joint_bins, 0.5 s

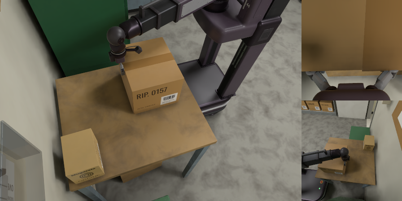R joints -20 84 65 0 -90 21, 638 218 158, 0 -1 -100, 1 100 -1, 70. Torso joints 603. Camera 737 892 935, -19 -50 -85, -95 32 2

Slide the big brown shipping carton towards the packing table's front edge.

125 131 131 128 129 131 254 129
